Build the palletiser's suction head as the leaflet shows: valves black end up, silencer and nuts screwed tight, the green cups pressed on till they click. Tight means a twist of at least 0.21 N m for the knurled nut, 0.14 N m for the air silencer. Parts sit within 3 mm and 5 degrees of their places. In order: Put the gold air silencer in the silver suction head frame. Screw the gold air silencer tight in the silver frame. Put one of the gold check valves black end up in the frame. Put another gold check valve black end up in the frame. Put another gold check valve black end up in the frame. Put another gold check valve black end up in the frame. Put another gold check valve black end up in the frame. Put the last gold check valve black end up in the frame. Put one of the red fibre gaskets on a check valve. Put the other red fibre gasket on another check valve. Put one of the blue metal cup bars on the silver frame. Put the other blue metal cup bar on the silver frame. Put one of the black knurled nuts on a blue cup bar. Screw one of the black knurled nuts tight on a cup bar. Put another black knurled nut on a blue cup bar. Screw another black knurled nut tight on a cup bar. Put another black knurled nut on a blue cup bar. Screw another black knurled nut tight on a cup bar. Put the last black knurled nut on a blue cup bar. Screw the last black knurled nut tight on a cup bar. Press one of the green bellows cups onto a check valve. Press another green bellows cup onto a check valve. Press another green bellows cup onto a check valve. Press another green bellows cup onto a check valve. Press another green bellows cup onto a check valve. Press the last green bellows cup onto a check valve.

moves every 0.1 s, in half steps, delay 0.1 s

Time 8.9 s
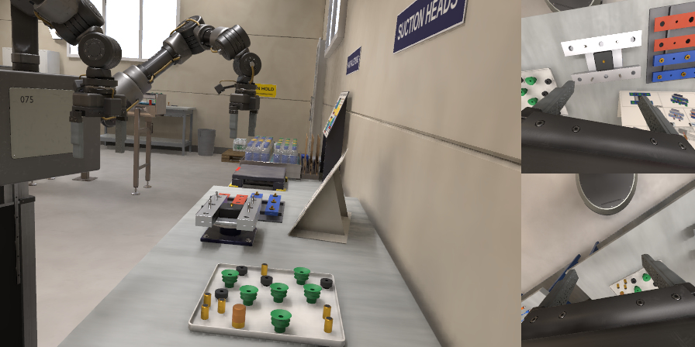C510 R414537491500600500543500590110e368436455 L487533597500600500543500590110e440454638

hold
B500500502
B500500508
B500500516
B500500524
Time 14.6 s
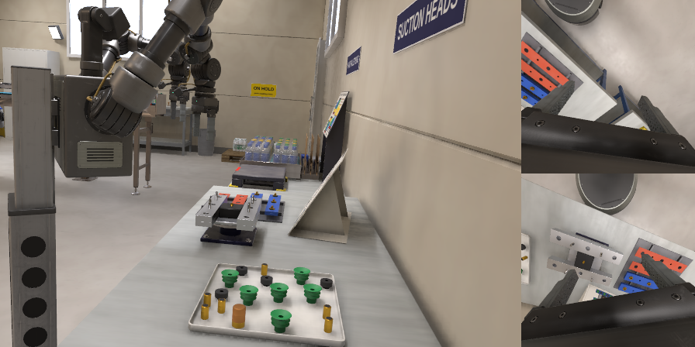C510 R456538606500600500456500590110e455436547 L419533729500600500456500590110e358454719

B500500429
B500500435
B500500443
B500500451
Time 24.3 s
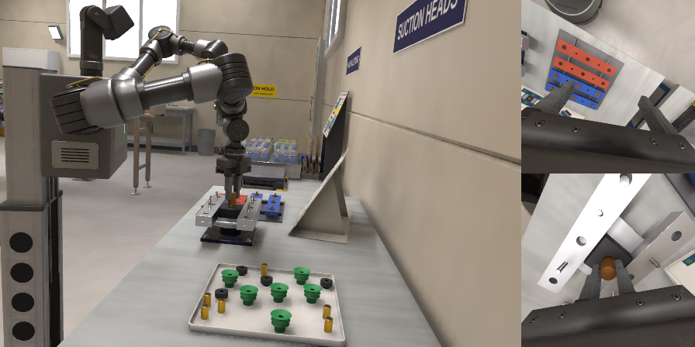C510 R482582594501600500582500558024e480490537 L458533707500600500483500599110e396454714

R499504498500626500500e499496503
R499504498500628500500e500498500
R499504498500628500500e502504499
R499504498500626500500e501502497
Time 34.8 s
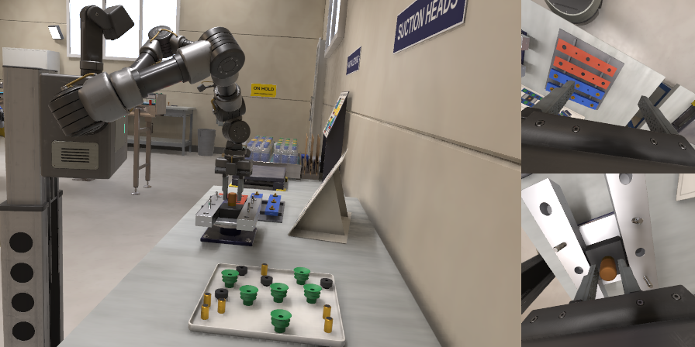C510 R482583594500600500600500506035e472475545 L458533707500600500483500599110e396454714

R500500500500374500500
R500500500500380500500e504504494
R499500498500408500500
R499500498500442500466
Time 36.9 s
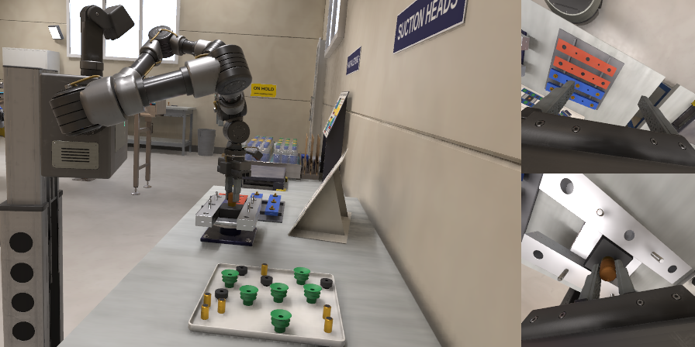C510 R482583594500600499552499415024e479487538 L458533707500600500483500599110e396454715

R500498500500626500500
R500498500500626500500
R500498500500626500500e506512492
R500498500500626500500e501500497
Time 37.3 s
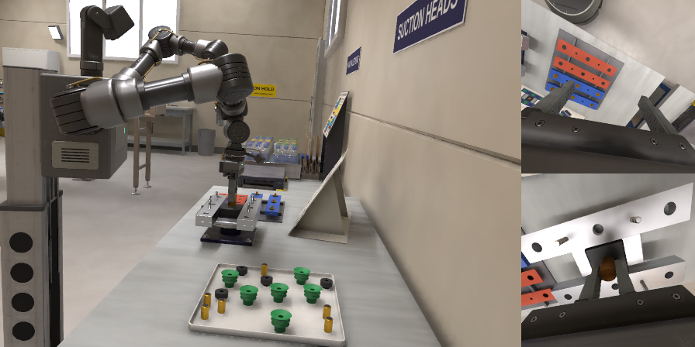C510 R482583594499600500466499406024e480491537 L458533707500600500483500599110e396454714

R500498500500626500500
R500498500500628500500e499496498
R500498500500626500500
R500498500500624500500e499496498
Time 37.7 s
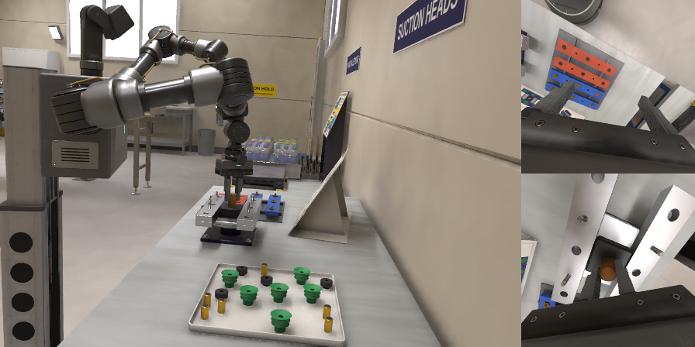C510 R482583594499600500405499469024e480492537 L458533707500600500483500599110e396454715

R500498500500624500500e497492499
R500498500500626500500
R500498500500620500500
R500498500500592500500e502506499
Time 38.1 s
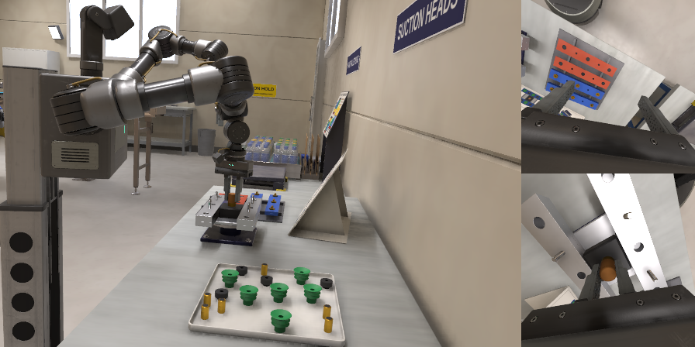C510 R482583594500600500416500554024e481493536 L458533707500600500483500599110e396454714

R500498500500560500510e495484504
R500498500500530500500
hold
hold
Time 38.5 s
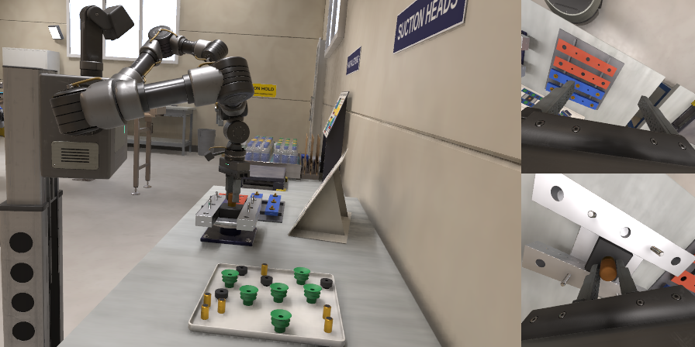C510 R482583594500600500442500582034e480492537 L458533707500600500483500599110e396454714

R499502498500490500500
R499502498500450500500
R500500500500404500500e493478505
R498498501500380500500
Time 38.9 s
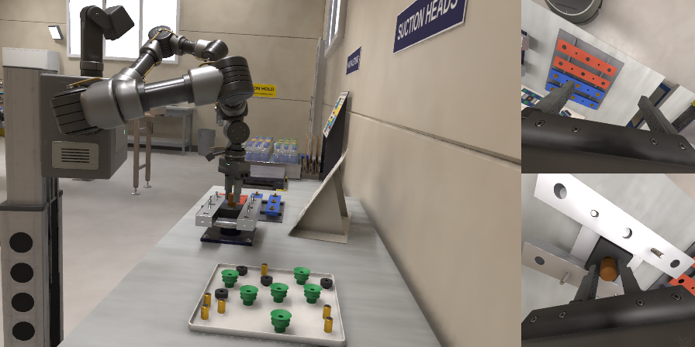C510 R482583594500600500425499566034e480490537 L458533707500600500483500599110e396454714

R498498501500376500500
R499500498500376500500e489474510
R502500499502374499500
R499500498502374499500
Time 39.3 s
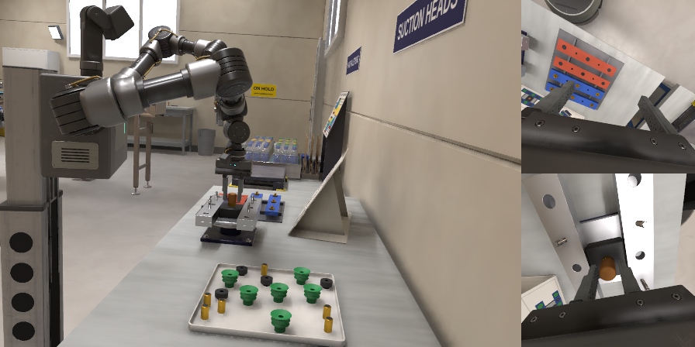C510 R482583594499600500401499484034e478485539 L458533707500600500483500599110e396454714

R498498501500374500500e488472513
R500498500499376498500
R500498500499376498500
R500500500500376500500e485474516
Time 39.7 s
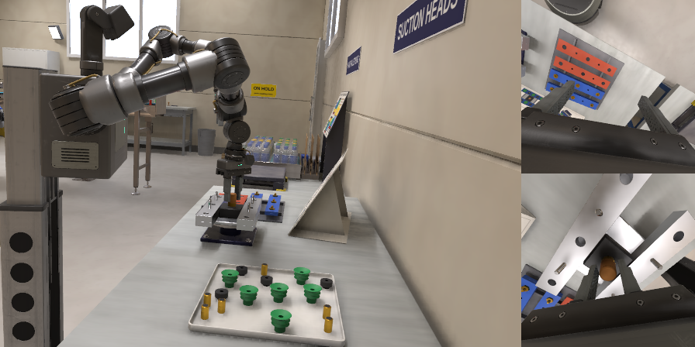C510 R482583594500600500451500413034e475480542 L458533707500600500483500599110e396454715

R500500500500376500500
R500500500500376500500
R499500498500376500500e494490506
R500498500500374500500
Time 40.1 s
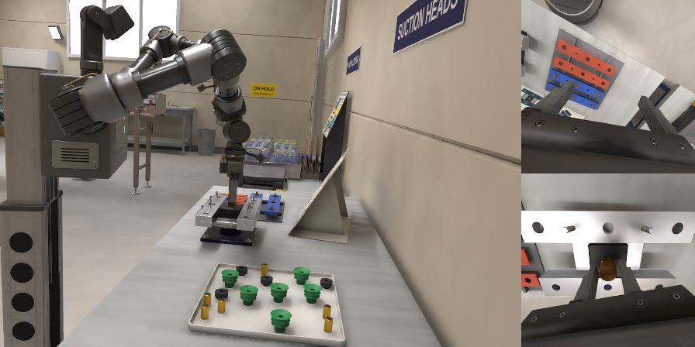C510 R482583594500600499537499407034e472475545 L458533707500600500483500599110e396454715

R502500499500380500500e501500497
R500500500500408500500
R499500498500442500466
R500498500500472500500
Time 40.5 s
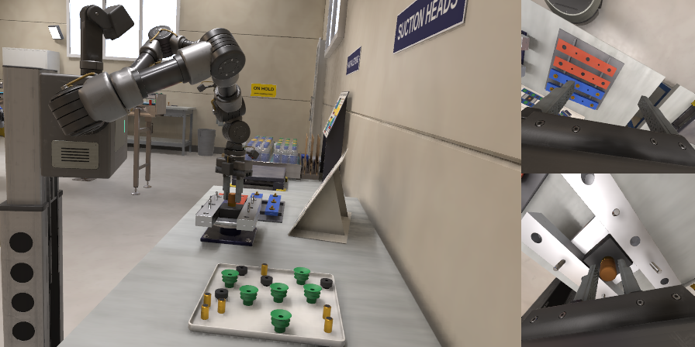C510 R482583594500600499590499457034e472475545 L458533707500600500483500599110e396454715

R500500500
hold
R500500500500500500500
hold
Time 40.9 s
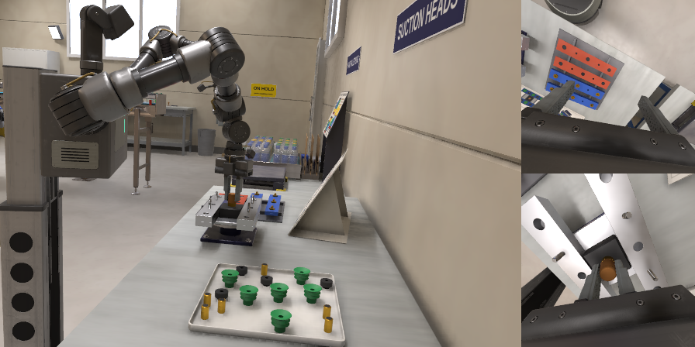C510 R482583594500600499593500464024e472475545 L458533707500600500483500599110e396454715

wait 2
R500500500500548500500
R500500500500596500500
R500500500500616500500
R500500500502620499500
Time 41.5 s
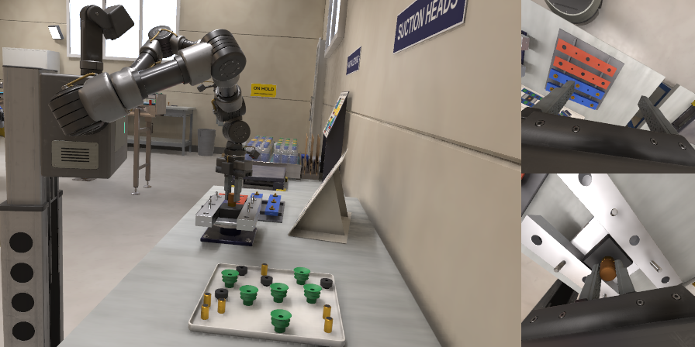C510 R482583594500600499570499428024e474478543 L458533707500600500483500599110e396454715

R500500500502620499500e514524485
R500500500500618500500
R500500500500620500500
R500500500500620500500e511522488
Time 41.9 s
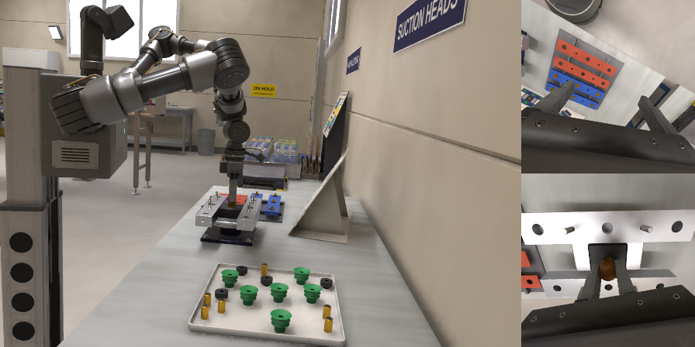C510 R482583594500600499492499400024e477483540 L458533707500600500483500599110e396454715

R500500500500620500500
R500500500500618500500
R500500500500618500500
R500500500500620500500e508520493
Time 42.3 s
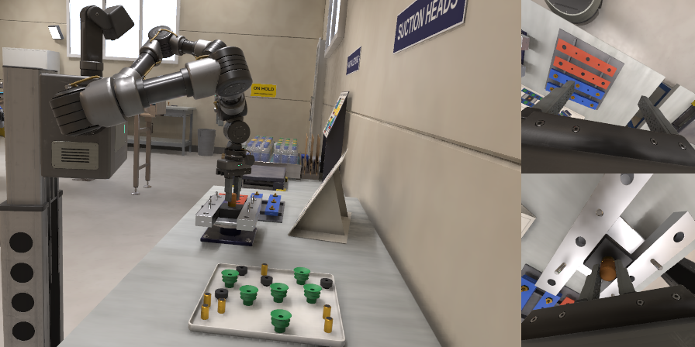C510 R482583594499600500419499441024e479489538 L458533707500600500483500599110e396454714

R500500500500620500500
R500500500500620500500
R500500500500618500500e501504497
R500500500500614500500e498494501
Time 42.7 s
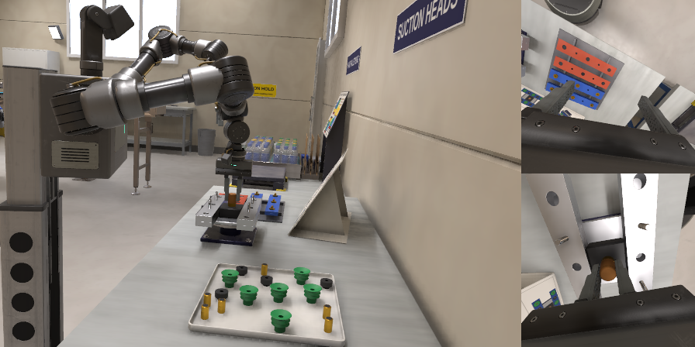C510 R482583594500600500403499522024e480492537 L458533707500600500483500599110e396454715

R500500500500588500500
R500500500500560500500
R500500500500532500500
hold
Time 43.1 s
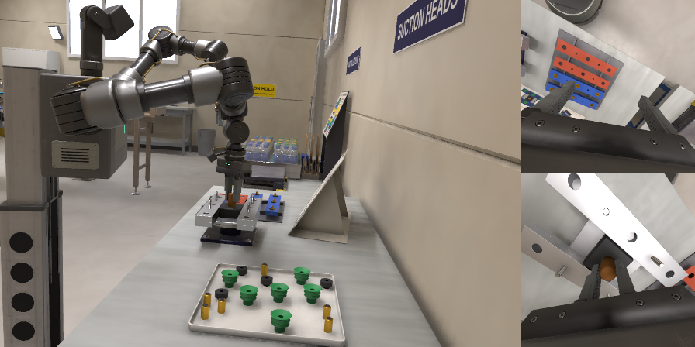C510 R482583594500600500428500570025e481492536 L458533707500600500483500599110e396454714

hold
hold
R499500498500502500512
hold
hold
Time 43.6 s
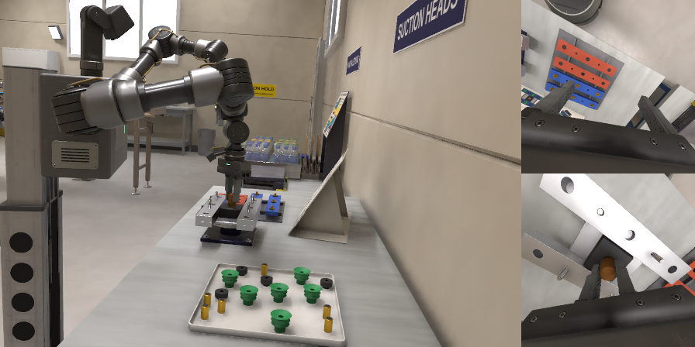C510 R482583594500600500430500571025e481492536 L458533707500600500483500599110e396454714

hold
R500500500
hold
R500492500
R498476501
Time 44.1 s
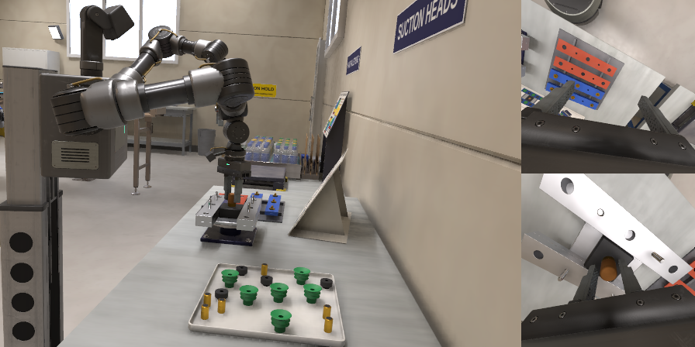C510 R482583594500600500430500572036e481492536 L458533707500600500483500599110e396454714

R501450497e489460493
R503426490e478428487
R510428469500496500500e479428465
R520454436500492500500e489454438
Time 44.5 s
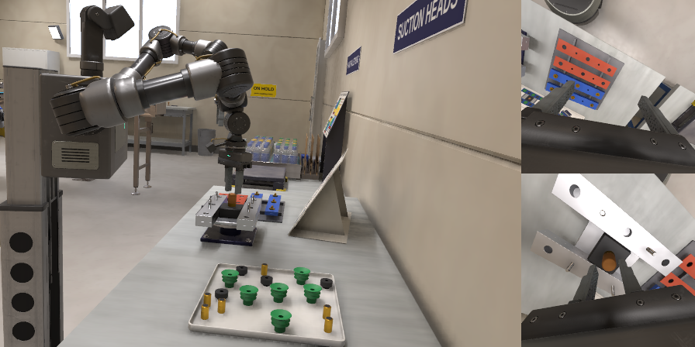C510 R482572592501600500430500572036e477481533 L458533707500600500483500599110e396454714

R533488408501488502490e499484413
R540512390501488502500
R541528388500488500500
R537534389498486501500
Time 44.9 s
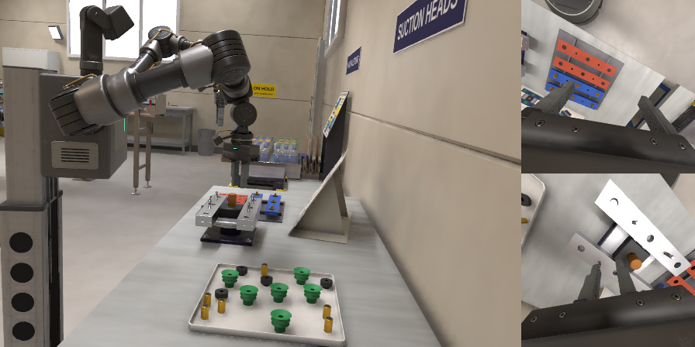C510 R489570573500600501425499566026e478480513 L458533707500600500483500599110e396454714

R536536392498486501500
R538540391500486500500e491522416
R538546393499488498500
R538550391499488498500
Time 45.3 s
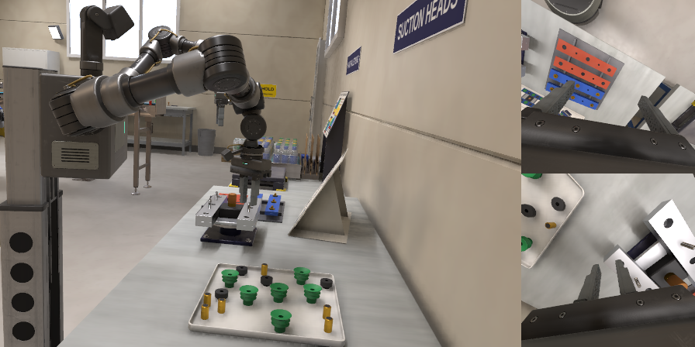C510 R497578551499600501418499558026e477486496 L458533707500600500483500599110e396454714

R535552396500488500500
R536554398500488500500
R533554408497488499500e489532451
R527548420499490498500e489536457
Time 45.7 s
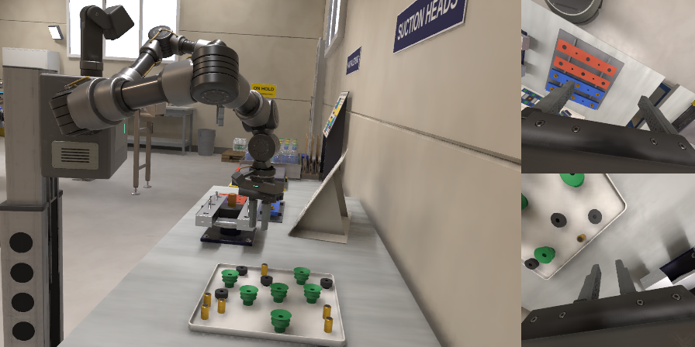C510 R505589530499600501414499551026e474493483 L458533707500600500483500599110e396454715

R520540442499494498500e492538467
R511532464500496500500e497532480
R505520485
R502508495
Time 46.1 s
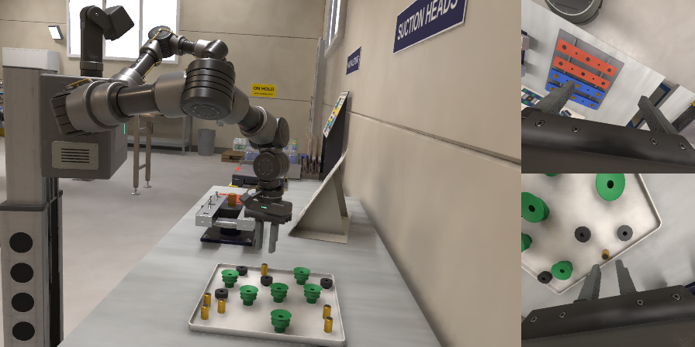C510 R509597519499600501411499546026e473500478 L458533707500600500483500599110e396454714

hold
hold
hold
R500510500499498498500
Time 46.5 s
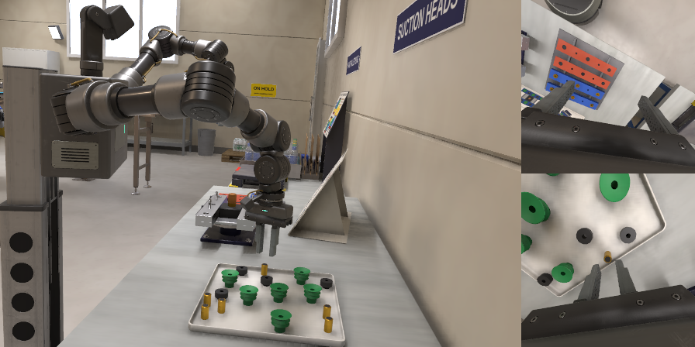C510 R509598519500600501411499546026e473500478 L458533707500600500483500599110e396454715

R499522498500494500500
R499532498500494500500
R500538500500496500500
R498534501
